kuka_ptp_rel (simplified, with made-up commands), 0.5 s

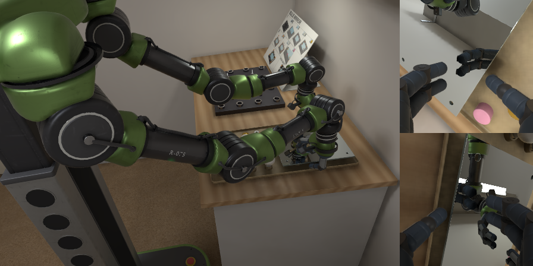R joints -25 44 51 -10 -95 -83, 642 92 849, -14 48 -87, -25 83 50, 47, tips 0 -33 145, 12 32 147, -12 32 147. L joints 6 44 50 -10 -95 -80, 728 235 850, 14 -48 -87, -24 83 -50, 47, tips 0 33 145, 12 -32 146, -12 -32 147. Torso joints 597. Base. Camera 262 -645 1594, 3 80 -61, 98 -13 -12

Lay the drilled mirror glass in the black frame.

R: PTP_REL {A1 -0.91, A2 1.87, A3 -4.75, A4 0.04, A5 2.68, A6 1.40}
R: GRIP(44.3)
R: SET_thumb({thumb_x 0.0, thumb_y 3.3, thumb_z 0.0})
R: SET_index({index_x 0.0, index_y -3.4, index_z -0.1})
R: SET_middle({middle_x 0.0, middle_y -3.4, middle_z -0.1})
L: PTP_REL {A1 -1.08, A2 -0.13, A3 -1.11, A4 0.04, A5 1.04, A6 1.28}
L: GRIP(44.3)
L: SET_thumb({thumb_x 0.0, thumb_y -3.3, thumb_z 0.0})
L: SET_index({index_x 0.0, index_y 2.9, index_z -0.3})
L: SET_middle({middle_x 0.0, middle_y 3.8, middle_z -0.3})
